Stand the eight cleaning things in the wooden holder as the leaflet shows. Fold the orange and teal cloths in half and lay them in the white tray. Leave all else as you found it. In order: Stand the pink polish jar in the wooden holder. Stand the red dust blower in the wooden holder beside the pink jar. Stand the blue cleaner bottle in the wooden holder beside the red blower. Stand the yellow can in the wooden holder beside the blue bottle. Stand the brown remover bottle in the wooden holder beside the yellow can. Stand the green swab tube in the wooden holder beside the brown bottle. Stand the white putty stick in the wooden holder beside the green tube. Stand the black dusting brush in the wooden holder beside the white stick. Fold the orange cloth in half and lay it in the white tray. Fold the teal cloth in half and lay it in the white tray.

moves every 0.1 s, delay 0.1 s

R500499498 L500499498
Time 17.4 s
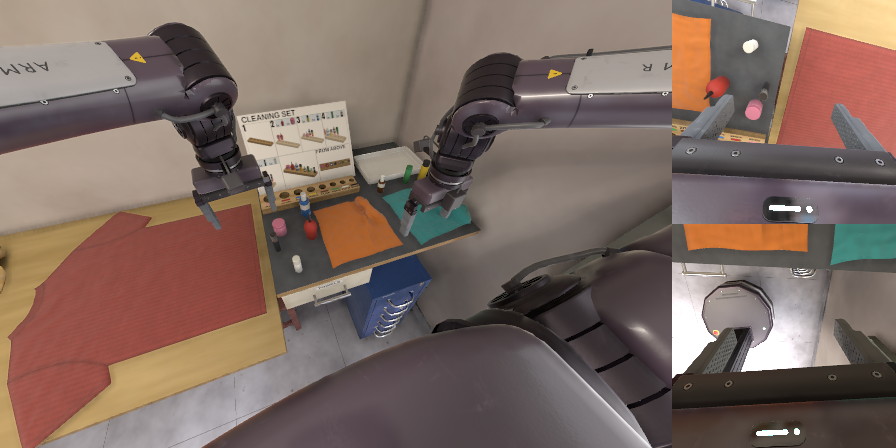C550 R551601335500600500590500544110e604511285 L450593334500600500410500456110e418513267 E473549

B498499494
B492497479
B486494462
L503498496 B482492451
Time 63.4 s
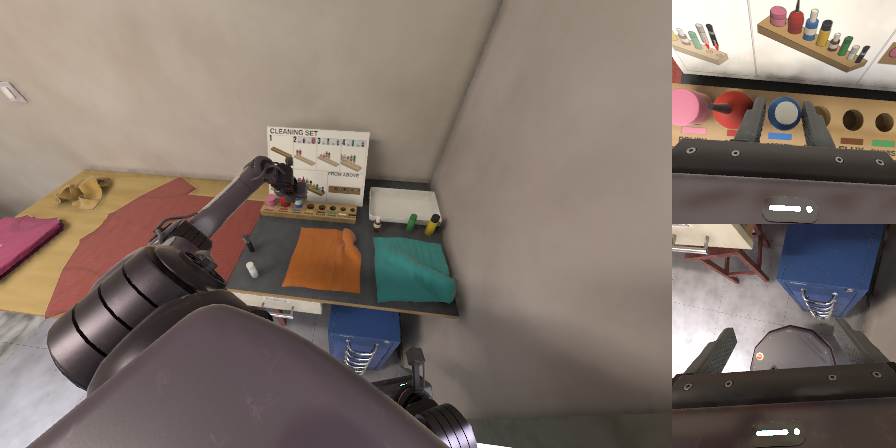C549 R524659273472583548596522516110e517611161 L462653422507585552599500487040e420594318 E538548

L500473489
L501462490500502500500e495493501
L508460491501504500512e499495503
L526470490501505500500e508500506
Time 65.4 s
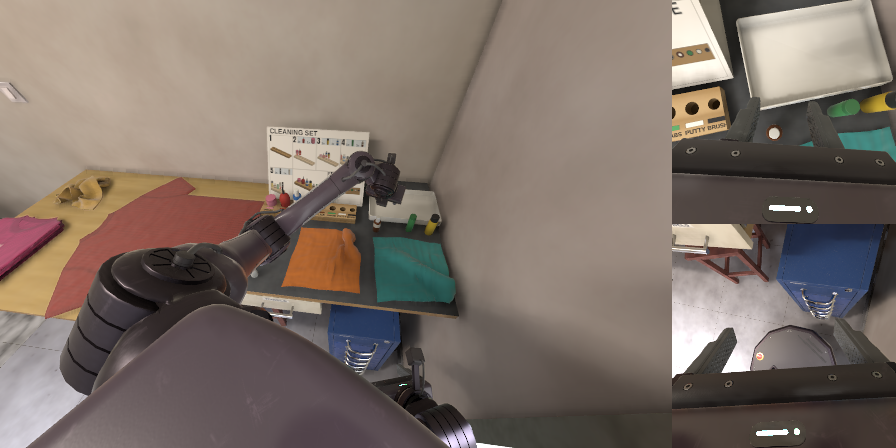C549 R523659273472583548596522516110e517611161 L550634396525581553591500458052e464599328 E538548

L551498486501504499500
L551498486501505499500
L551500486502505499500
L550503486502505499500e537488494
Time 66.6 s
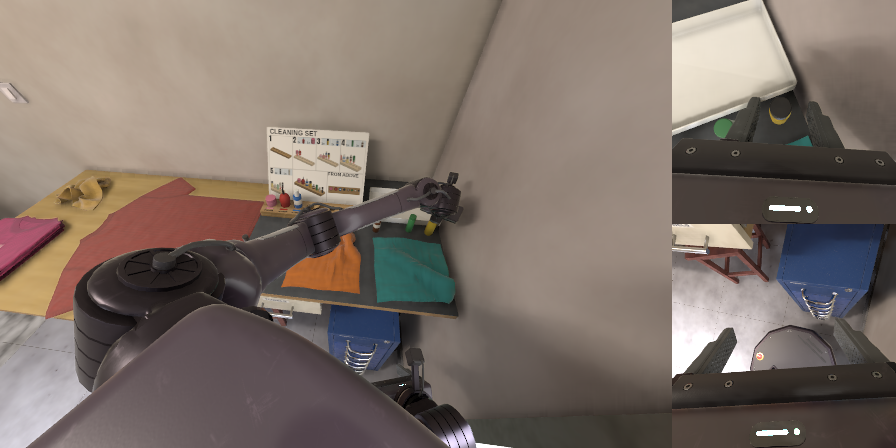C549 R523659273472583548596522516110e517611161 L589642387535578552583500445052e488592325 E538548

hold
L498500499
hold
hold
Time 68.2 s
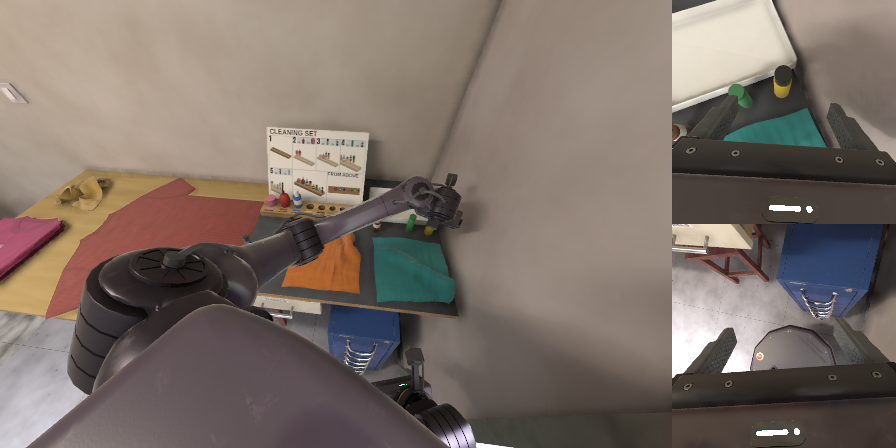C549 R523659273472583548596523516110e517611161 L581635375534578552583501445100e479599325 E538548

L507507511500500500460
L511511517500500499460
L513514520
L511512518500500500460
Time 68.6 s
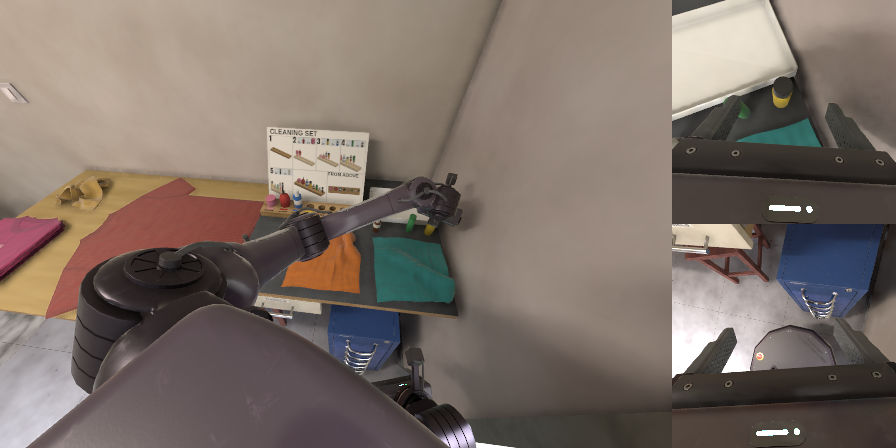C549 R523659273472583548596523516110e517611161 L586640383534578552584500445082e484594326 E538548

L508508512500500500470
L503503506
hold
hold
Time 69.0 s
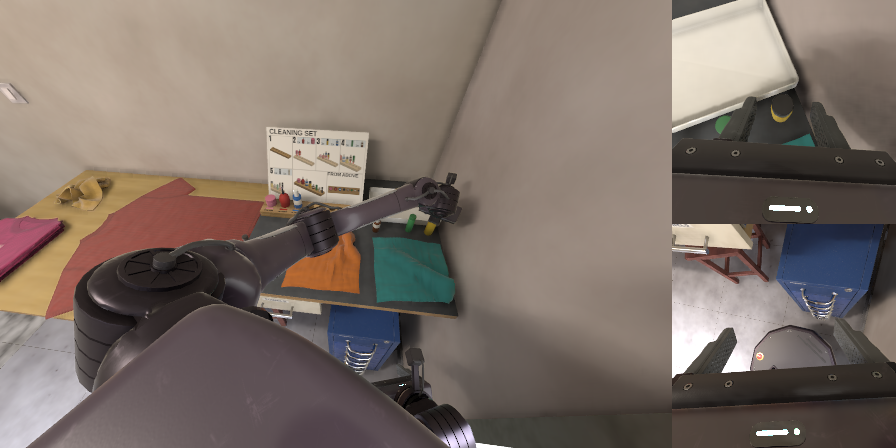C549 R523659273472583548596523516110e517611161 L588642386534578552584500445053e487592326 E538548

hold
hold
hold
L496495493500500500540
L492490486500500500540
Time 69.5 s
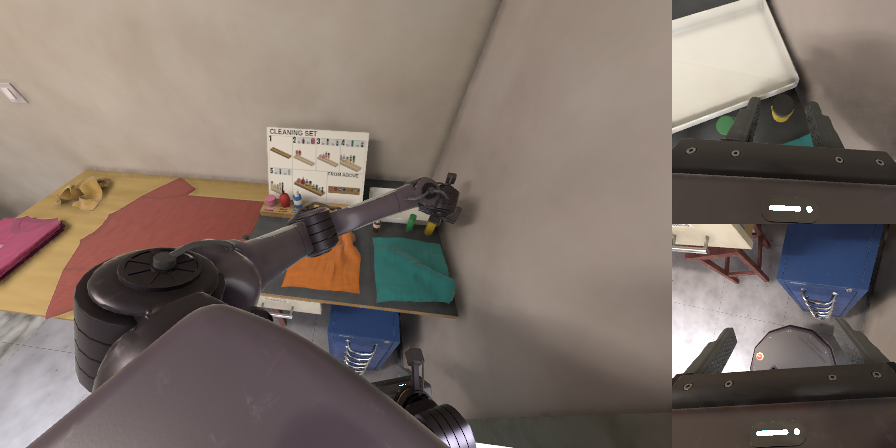C549 R523659273472583548596523516110e517611161 L588642386534578552584500445052e486592326 E538548

L487486480500500500540e486513498
L484485477500500500540e484515496
L486487480500500500534e488512496
L490490486
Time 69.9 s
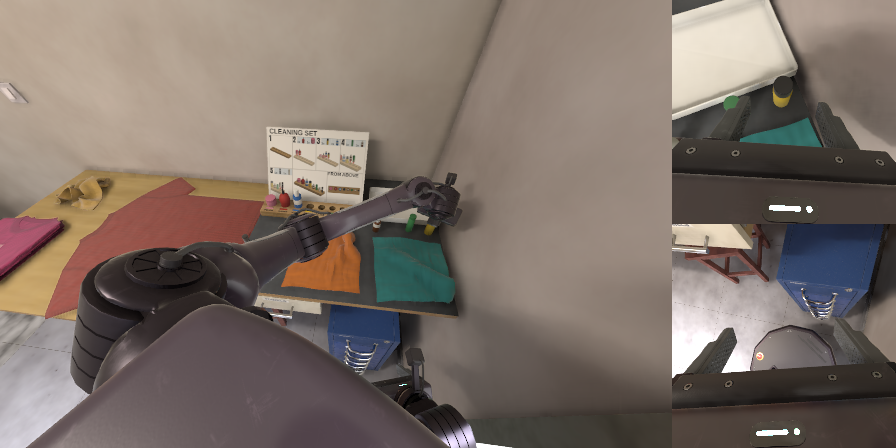C549 R523659273472583548596523516110e517611161 L583636378535578552583500445087e479598325 E538548

L496495492
L499498497
hold
hold
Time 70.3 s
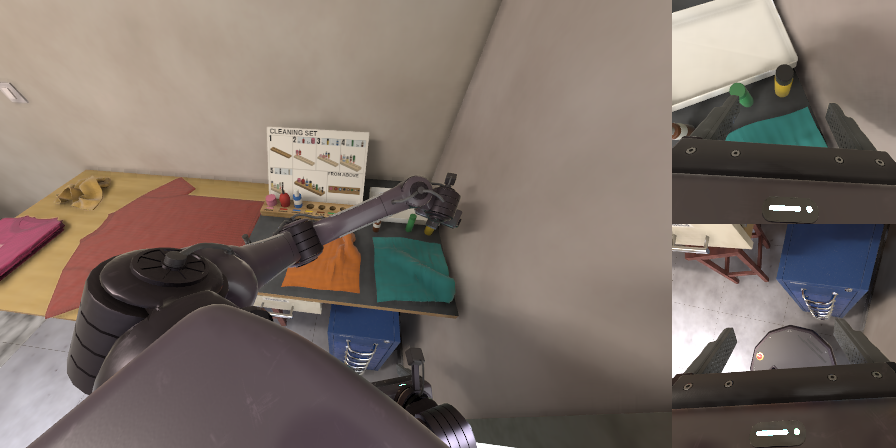C549 R523659273472583548596523516110e517611161 L581634375534578552583500445100e479599324 E538548

hold
hold
L504503504500500500460
L508507511500500500460
L512511518500500500460
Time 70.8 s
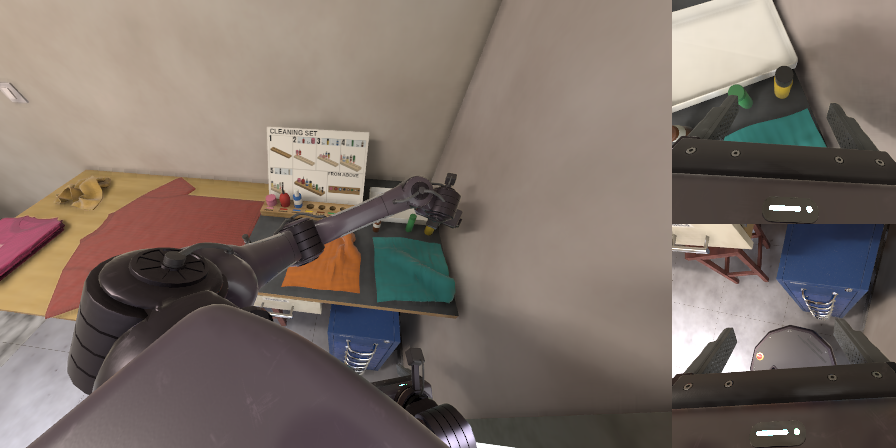C549 R523659273472583548596522516110e517611161 L583636378534578552584500445093e480597325 E538548

L514514521501500500460
L512512519501500500474
L508507513
L503502506
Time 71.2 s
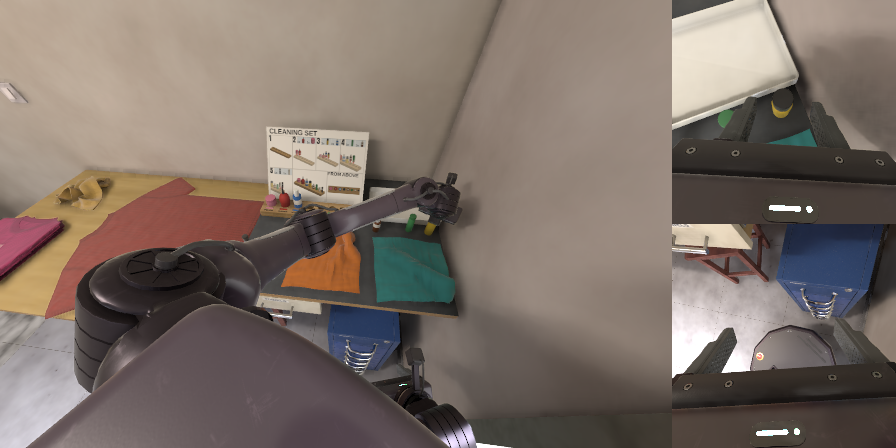C549 R523659273472583548596523516110e517611161 L588641385534578552584500445060e486593326 E538548

hold
hold
hold
L500500499
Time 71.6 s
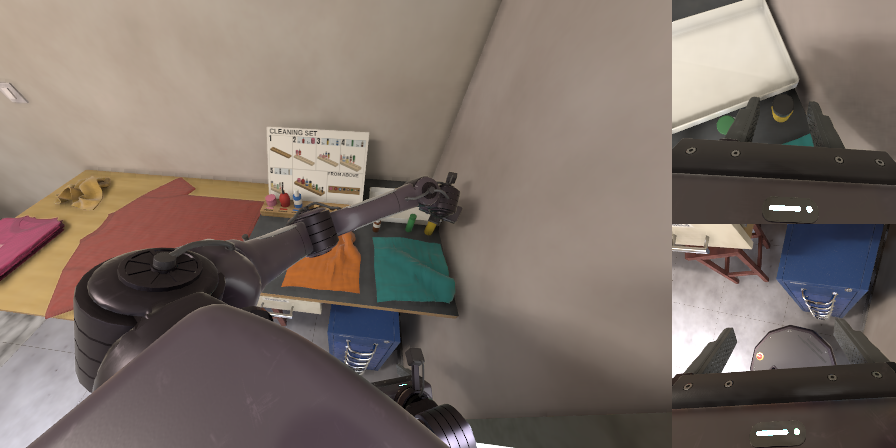C549 R523659273472583548596522516110e517611161 L588641386534578552584500445052e487592326 E538548

hold
hold
hold
L495495493500500500540
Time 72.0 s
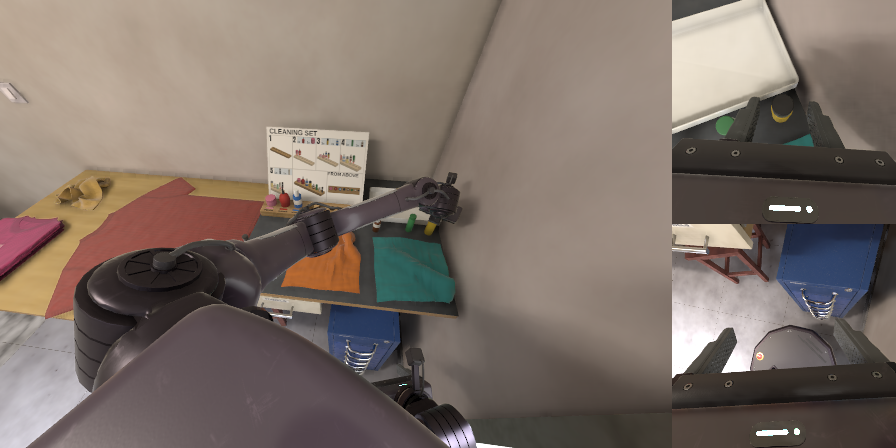C549 R523659273472583548596523516110e517611161 L588642386534578552584500445052e487592326 E538548

L491491486500500500540
L487487480500500500540
L485485477500500500540
L487486479500500500532
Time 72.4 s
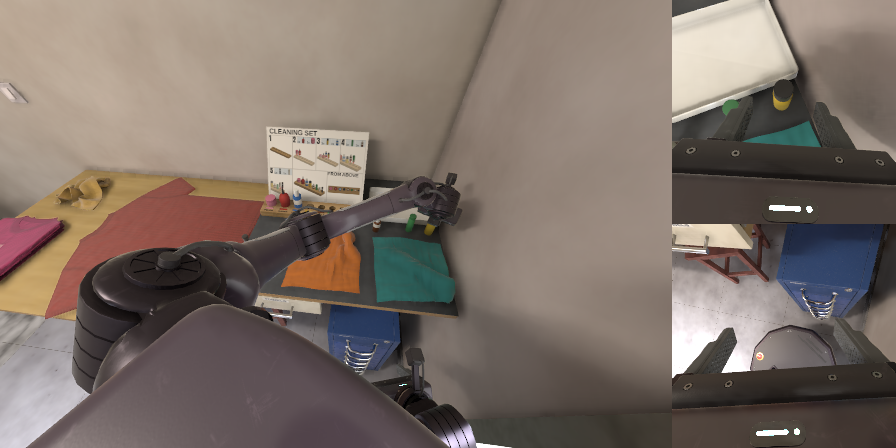C549 R523659273472583548596523516110e517611161 L583637379534578552583500445082e481596326 E538548

L490490485
L495494492
hold
hold
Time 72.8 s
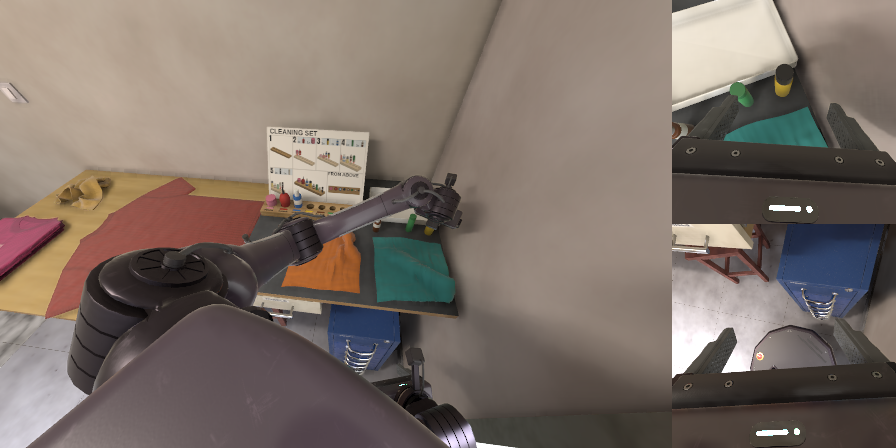C549 R523659273472583548596523516110e517611161 L581634375534578552584500445100e479598325 E538548

hold
hold
hold
L503503505500500500460
L508508512500500500460
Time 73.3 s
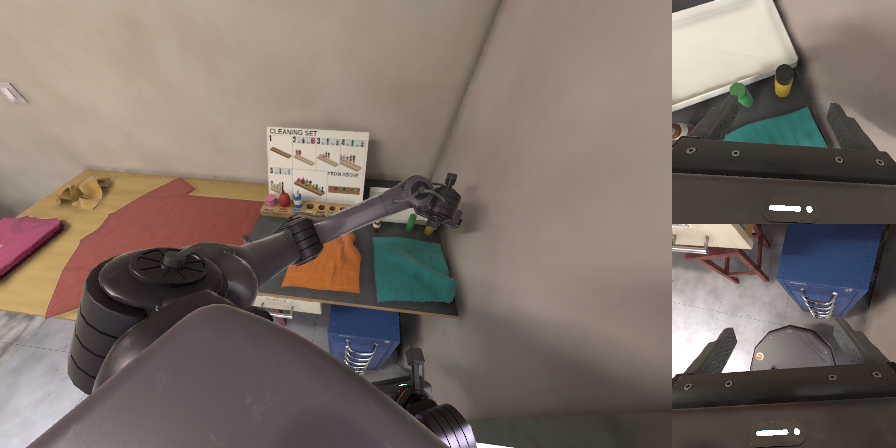C549 R523659273472583548596522516110e517611161 L581635376534578552584500445100e479598325 E538548

L512512518500500500460
L514514520500500500460
L512511518500500499473
L508507513
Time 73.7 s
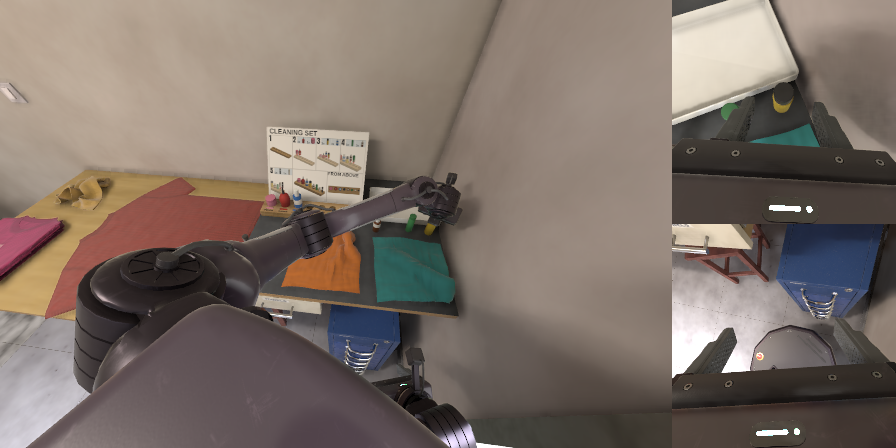C549 R523659273472583548596523516110e517611161 L587641384534578552584500445059e485593326 E538548

L503503506
L500500501501500500500
hold
hold
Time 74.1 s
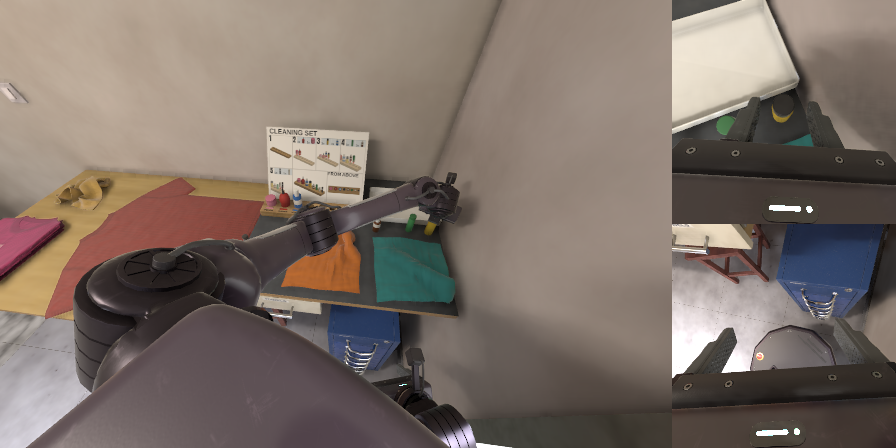C549 R523659273472583548596523516110e517611161 L588642386534578552584500445052e487591326 E538548

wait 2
L502509502
L504519505
L504521505
L503519504
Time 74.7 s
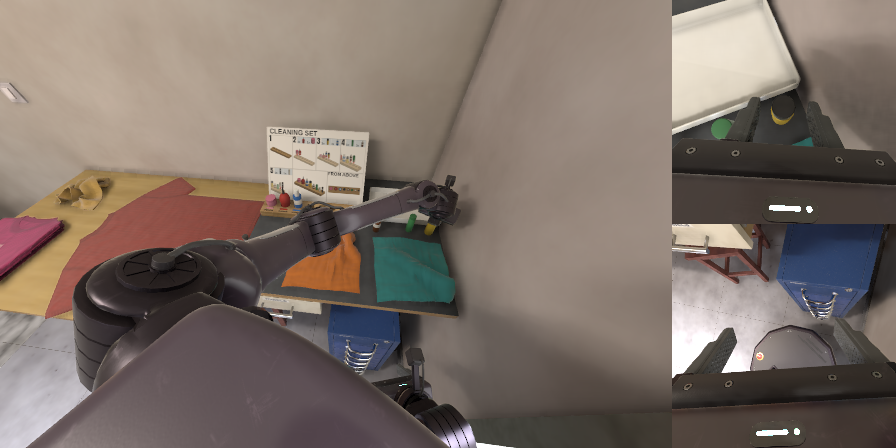C549 R523659273472583548596523516110e517611161 L589647388534578552584500445052e490591325 E538548

L501516501
L499513500
L499507499
hold
